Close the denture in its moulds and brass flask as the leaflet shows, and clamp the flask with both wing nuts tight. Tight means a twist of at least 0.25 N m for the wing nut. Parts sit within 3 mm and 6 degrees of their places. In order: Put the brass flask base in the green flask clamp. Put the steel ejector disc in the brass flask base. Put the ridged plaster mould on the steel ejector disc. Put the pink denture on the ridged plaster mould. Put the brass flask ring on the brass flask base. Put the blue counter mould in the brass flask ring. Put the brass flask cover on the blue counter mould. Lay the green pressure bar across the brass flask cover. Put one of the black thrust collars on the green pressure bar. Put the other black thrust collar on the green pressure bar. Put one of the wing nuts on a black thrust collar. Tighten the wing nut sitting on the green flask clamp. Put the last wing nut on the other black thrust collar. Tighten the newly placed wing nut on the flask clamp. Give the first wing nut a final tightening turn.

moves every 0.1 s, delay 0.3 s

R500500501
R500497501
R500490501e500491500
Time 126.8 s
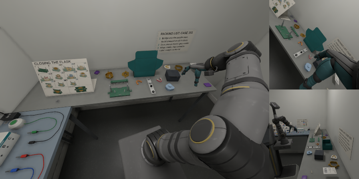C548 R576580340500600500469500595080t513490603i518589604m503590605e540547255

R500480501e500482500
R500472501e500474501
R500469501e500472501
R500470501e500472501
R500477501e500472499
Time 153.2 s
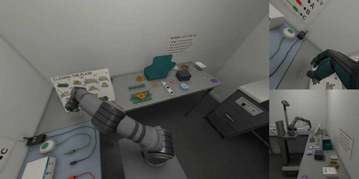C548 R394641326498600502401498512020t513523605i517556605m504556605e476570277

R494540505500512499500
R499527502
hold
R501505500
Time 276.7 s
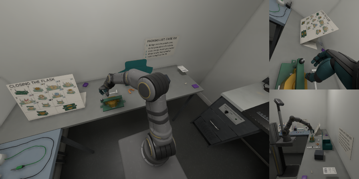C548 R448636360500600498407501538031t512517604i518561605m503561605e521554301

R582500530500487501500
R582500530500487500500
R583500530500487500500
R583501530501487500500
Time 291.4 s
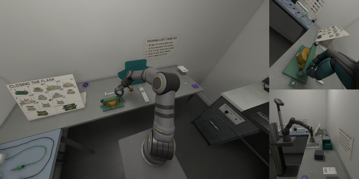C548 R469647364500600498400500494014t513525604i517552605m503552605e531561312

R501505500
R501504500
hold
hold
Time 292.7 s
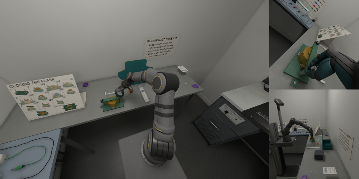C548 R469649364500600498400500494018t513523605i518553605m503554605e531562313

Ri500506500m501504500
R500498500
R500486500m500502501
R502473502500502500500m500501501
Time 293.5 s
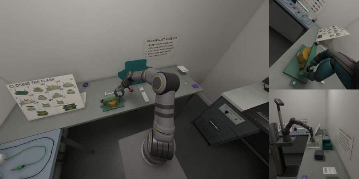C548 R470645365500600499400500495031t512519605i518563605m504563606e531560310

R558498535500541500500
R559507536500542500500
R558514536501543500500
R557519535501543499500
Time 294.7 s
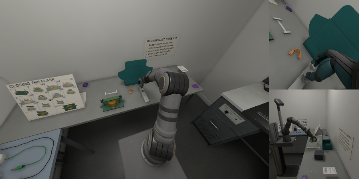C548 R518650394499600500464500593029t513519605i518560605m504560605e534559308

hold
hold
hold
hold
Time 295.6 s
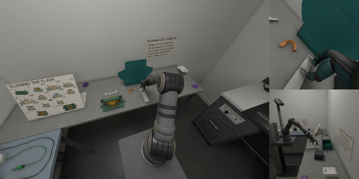C548 R521659396500600500473500596029t513519605i518560605m504560605e536562312

R500519500
R501512500
hold
hold
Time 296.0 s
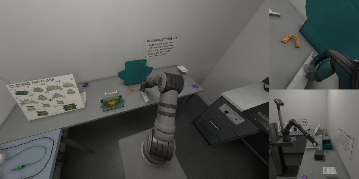C548 R521667396500600500472500596029t513519605i518560605m504560605e538566315

hold
hold
hold
hold
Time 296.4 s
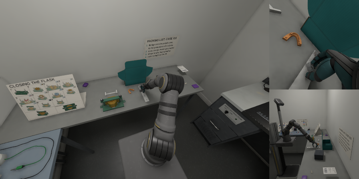C548 R521669396500600500472500596028t513519604i518560605m504560605e539567316

R500501500
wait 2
Rt500503500i500498500m500497500
Rt500505500i500496500m500495500
hold
Rt500505500i500496500m500495500
Rt500505500i500496500m500495500
Rt500505500i500496500m500495500
Rt500506500i500496500m500495500
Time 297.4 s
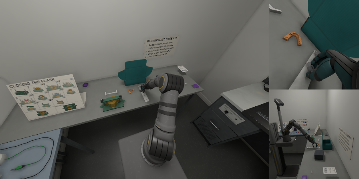C548 R521669396500600500472500596022t513522605i518557605m504556605e539567316

Rt500506499i500496500m500495500
Ri500496500m500495500
Rt500506498i500498499m500499499
Rt501513496i500494498m500497498
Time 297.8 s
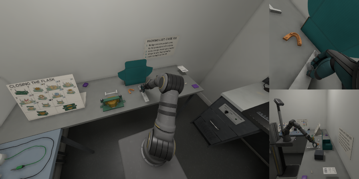C548 R521669396500600500472500596014t513525605i518552605m504550605e539567316

Rt502520493i499490496m500496497
Rt502521493i499489496m500494497
Rt502519493
Ri500488496
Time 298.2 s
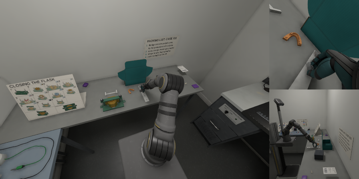C548 R521669396500600500472500596010t512527604i518551605m504549605e539567316

Ri500488495
R500499501m500496498
R500488500
R498473500500498500500
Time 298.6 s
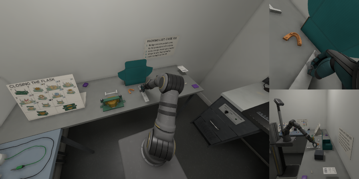C548 R521669396500600500472500596008t512528604i518552605m503547604e539567316

R491454496500494500500t502512496i499491497m501498499
R481443491500488500500
R467442484500479500500
R453449477500471500500t502514495i499489496e490478473
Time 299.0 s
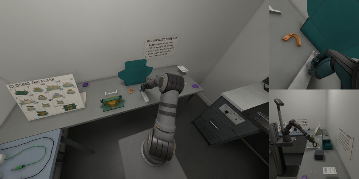C548 R521665396500600500471500596008t512529604i519552605m503547604e537564313

R443459472500464499500t502516495i498488496m500497499
R437467470500460500500t503517494i498486495m500496498
R434473469500459500500
R434476469499458500500
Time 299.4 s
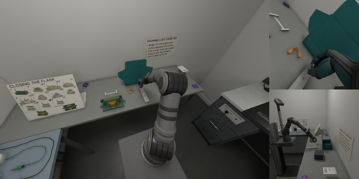C548 R510647391500600501450500587008t512529604i519552605m504547604e534556304

R433479468499458500500
R433482468499458500500
R433485468500459501500
R433489468500459501500
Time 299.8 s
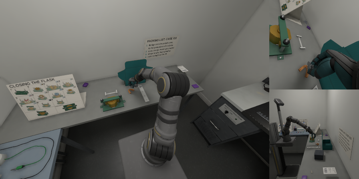C548 R490638381501600501418500557008t514529604i517552605m504547604e532554302

R433492468500459501500t500514495i500487495m500498500
R432495467499459501500t500513496i500488496m500499500
R432498467499459500500t500512496
R432500467499459500500
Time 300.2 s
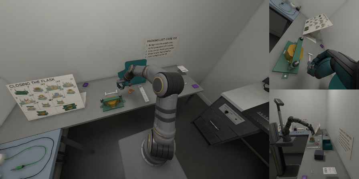C548 R468634371500600501401500514008t514529604i517552605m504547604e528557307

R436506469500462500500t501514495m500498499
R443514472500466501500t501516494i499487495m500497498
R460522480500476501500t502517493i499485494m500496498
R477526489t502517494
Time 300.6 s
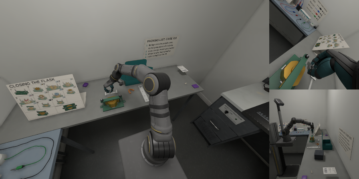C548 R446633360500600500405500469008t513529604i518552605m504547605e517566315

R492521496
Rt502514495i500487495m501498499
Rt501512496i500489496m501499500
hold
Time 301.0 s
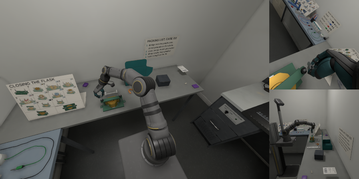C548 R433640354500600500416500445008t512529604i517552605m503547604e510574320

hold
R501499500500499500500m500498499
hold
hold
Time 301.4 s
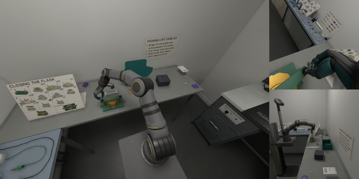C548 R433642354499600500416500445008t512529604i518552605m504548605e509575320

hold
R500500501
R500501502
R501503503499500501500
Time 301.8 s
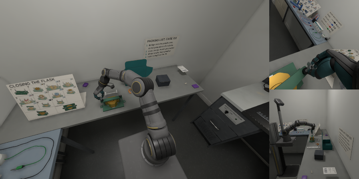C548 R433642354500600500417500444008t512529604i518552605m504548605e509575320

R501504502t503512496
R501505502
R501505501
R501506501
R501506500
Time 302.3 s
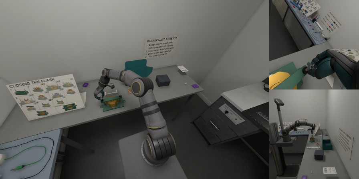C548 R433643355499600500417499444008t512529604i518552605m504547605e509576321

R501506500
R501505500
hold
hold
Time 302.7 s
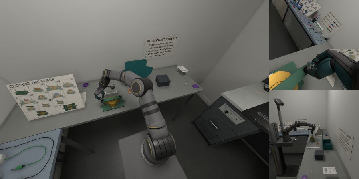C548 R433645355499600499417499444008t513528604i518552605m504547605e509577321

Rt502514495i499487495
Rt502515495i498486495m500497499
Rt502517494i498485494
hold
Rt502513496i500488496
Rt501504499i501496499m500499500
Rt500499500i501500500m500501500
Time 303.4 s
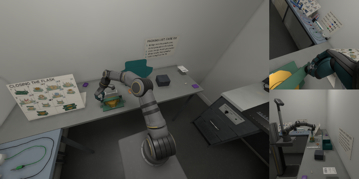C548 R433646355499600499417499444010t512528604i518553605m503548605e509577321

Rt500499500i500501500m500502500
Rt500498500i499502500m500502500
Rt500498500i499502500m500503500
Rt500494500i500505500m500508500
Rt500489500i500512500m501512500
Rt501486500i500514500m501516500
Ri500509500m500513500
Ri500502500m500507501
hold
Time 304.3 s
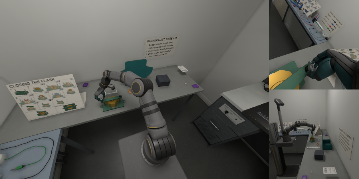C548 R433646355499600499417499444028t512520604i518563606m504558605e509577321

Rt500499500i500499500
hold
R500500500
R497499498
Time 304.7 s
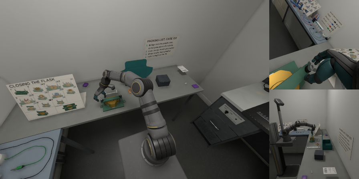C548 R433646355499600499417499444044t513511604i517567606m504568606e509577321

R494497495
R492496494501500499500
R492496492
R496497490
R500498487
R500499483
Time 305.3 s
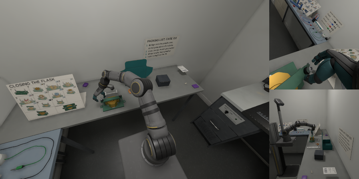C548 R431645353499600500417499444044t513511604i517567606m504568606e508577321

R497499481
R488500483
R480499488
R475500498
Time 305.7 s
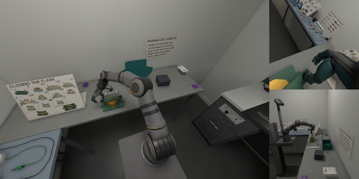C548 R430645349500600500417500444044t513510604i517567606m504568606e508574319

R476500509t500506500
R484500520t499507500
R494500526500500500500t497507500
R507500526
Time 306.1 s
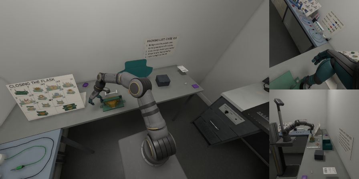C548 R424645346500600500417500444048t515507605i517567606m504568606e504576319

R518501522t495501500
R526501512
R528501500t497496500
R524500487t499495500
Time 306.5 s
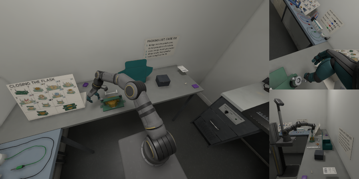C548 R423645353500600500417500445039t514516605i517567606m504568606e502582321

R517500478t500494500
R504499474t502494500
R493499474t504495500
R482499481t506498500
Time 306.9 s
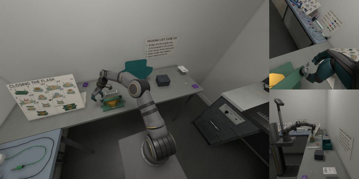C548 R430645353500600501417500444040t509515604i517567606m504568606e508576320

R475499490t507501501
R474500503t506505501
R477500514t504508501
R487500523t500510500
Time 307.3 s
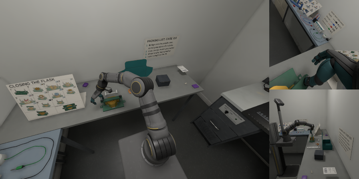C548 R428645346500600500417500444051t510504604i517567606m504568606e507574318

R497500527t496510500
R510501525t492507499
R520501519t490503500
R526501508t491499500
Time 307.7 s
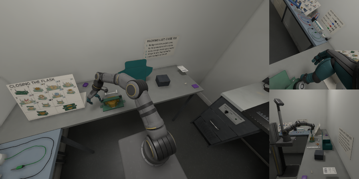C548 R422645350500600500417500445045t521510605i517567606m504568606e501580320

R527501496t492495500
R522500484t495493500
R513500476t498492500
R500499474t502493501
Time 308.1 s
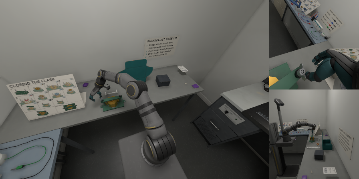C548 R427645355500600500417500445036t512519604i517567606m504568606e506579321

R488499476t505496501
R479500485t507499501
R473500494t508503501
R474500508t506508500
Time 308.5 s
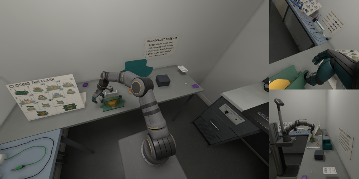C548 R431645348500600501417500444047t505508604i517567606m504568606e509573319

R479500518t502510500
R491500526t497512500
R503500527t495509500
R515500523t494506499
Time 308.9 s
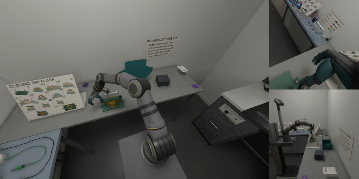C548 R423645347500600500417500445051t520504604i517567606m504568606e503578320

R524500515t493502499
R527501503t493498500
R526501492t494494500
R518500481t497491501
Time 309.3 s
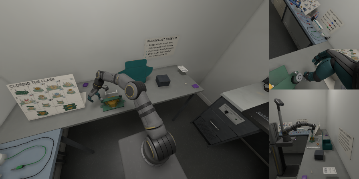C548 R424645354500600500417500445036t517518604i517567606m504568606e503581321

R508500474t501491501
R495499474t503493501
R485500479t506497501
R476500489t507501501
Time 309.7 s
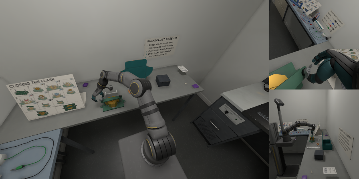C548 R431646351500600501417500444041t507513604i517567606m504568606e509575320

R473500499t507505501
R476499512t505508500
R483500522t501510500
R496500527t496510499
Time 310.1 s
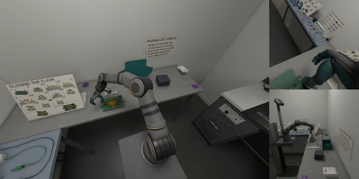C548 R426646346500600500417500444052t512502604i517567606m504568606e505575319

R508500527t495507500
R519501520t493504500
R526501511t493500500
R527501498t494496500
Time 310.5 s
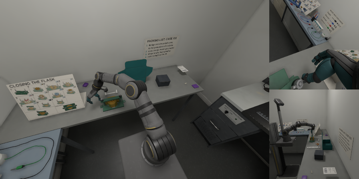C548 R422646351500600500417500445041t519514604i517567606m504568606e501582321

R524500487t496494500
R514500478t499492500
R504499474t502493500
R495499479t504495501
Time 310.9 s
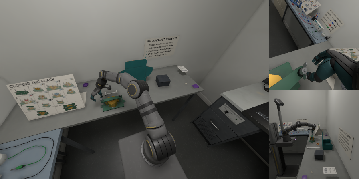C548 R429646354500600500417500445037t510518604i517567606m504568606e507578321

R489499486t506498501
R489499494t507502501
Rt507505501
R497499500t506507500
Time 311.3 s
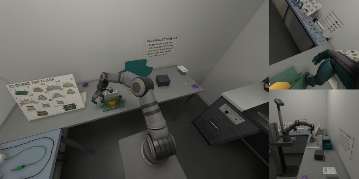C548 R430646347500600501417500444049t507506604i517567606m504568606e509573319

Rt504509500
R501499500t503510500
R503499498t501510500
hold
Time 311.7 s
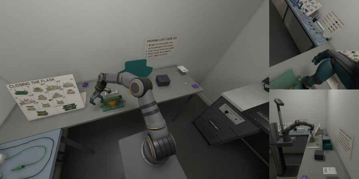C548 R428646346500600500417500444050t514505605i517567606m504568606e507574319

Rt499508499
hold
hold
Rt498504499
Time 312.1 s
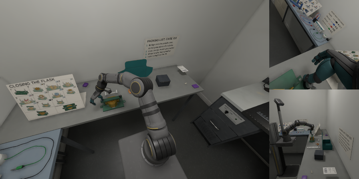C548 R429646346500600500417500444044t516511605i517567606m504568606e508573319

Rt497503500
Rt497502500
Rt497502500
R500492501t498501500i500495500m500494500
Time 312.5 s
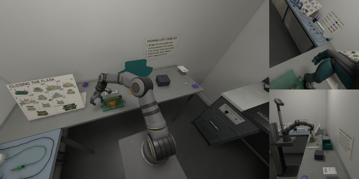C548 R429646346500600500417500444041t515514604i517567606m504568606e508573319

R501478501t498500500
R506460505500504500500i500495500m500494500
R516446512500510500500t498501500i500499500m500499500
R532447524500519500500t500507499i500496499m500498499
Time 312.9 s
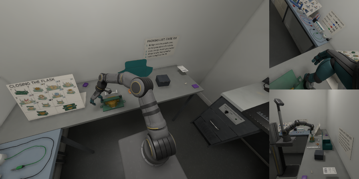C548 R429645346500600500417500445039t514513604i517565606m504565606e508573318

R548460536500529500500t501514498i500492498m500496498
R561478546499536500500t500504500i500497500m500498500
R568490551499540500500t500501500i500499500m500499500
R570498553499542500500t500506499i500495500m500497500
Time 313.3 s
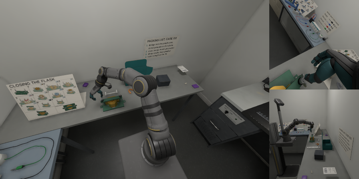C548 R434630350500600501411500455032t513516604i517561605m504561605e515564313

R571502553500543500500t500501500i500499500m500499500
R570506553500543500500t499498501i500502501m500501501
R570509553500543500500m500502500
R569513552500543499500
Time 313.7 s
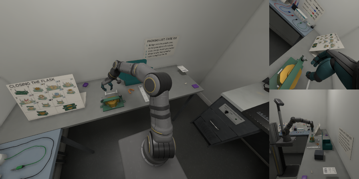C548 R455626366500600500400500497021t513523603i517555605m504558605e525558307

R569517552500543499500t500499500i500501500
R568520551500543499500
R568523551501542500500
R567526551501542500500
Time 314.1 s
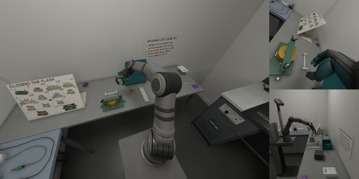C548 R477629383500600499410500544026t513520605i517559606m504559605e530556306

R566528551501542499500
R560534546501539499500
R550544539501533499500
R535550528501523499500
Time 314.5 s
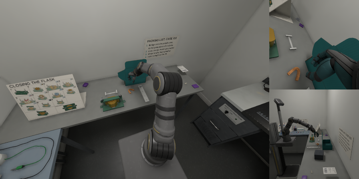C548 R499637399499600499440500580027t513520604i517559606m504559605e531560310

R520549516501513499500
R508538507
R502523502
R500510500500500500500
